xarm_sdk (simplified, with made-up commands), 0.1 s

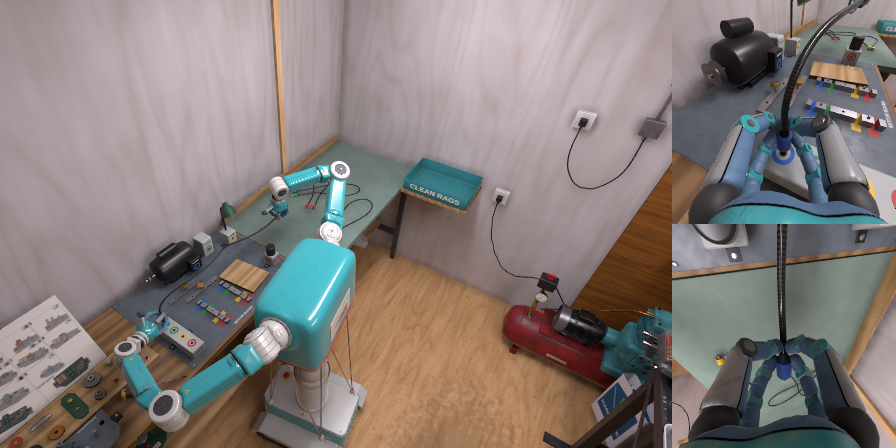R 351 -377 1061, 19 -22 -96, 46 -84 29, 14, tips 0 -10 122, 10 0 122, 0 17 124, -18 0 124. L 520 251 966, 21 -94 -28, -62 -35 70, 14, tips 0 10 122, 9 0 120, 0 -17 124, -18 0 124. Base. Camera -399 835 2226, 27 -71 -65, -92 -38 4
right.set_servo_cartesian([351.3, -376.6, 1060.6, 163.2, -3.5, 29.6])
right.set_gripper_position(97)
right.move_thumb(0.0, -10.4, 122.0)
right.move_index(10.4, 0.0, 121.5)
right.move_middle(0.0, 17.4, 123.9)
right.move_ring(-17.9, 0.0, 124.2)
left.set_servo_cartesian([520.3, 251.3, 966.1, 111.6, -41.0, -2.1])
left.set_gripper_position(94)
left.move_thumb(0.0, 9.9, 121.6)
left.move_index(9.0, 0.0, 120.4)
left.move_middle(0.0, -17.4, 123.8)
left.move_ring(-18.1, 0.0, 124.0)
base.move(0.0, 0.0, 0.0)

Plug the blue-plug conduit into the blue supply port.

right.set_servo_cartesian([351.2, -376.6, 1060.7, 163.2, -3.5, 29.6])
right.set_gripper_position(0)
right.move_thumb(0.0, 10.8, 107.6)
right.move_index(-19.5, 0.0, 98.7)
right.move_middle(0.0, -19.6, 97.5)
right.move_ring(19.3, 0.0, 97.5)
left.set_servo_cartesian([520.0, 251.3, 958.7, 111.6, -41.1, -2.0])
left.set_gripper_position(3)
left.move_thumb(0.0, -10.5, 107.3)
left.move_index(-18.2, 0.0, 98.8)
left.move_middle(0.0, 19.7, 97.1)
left.move_ring(19.3, 0.0, 97.1)
base.move(-0.1, 0.0, 0.0)
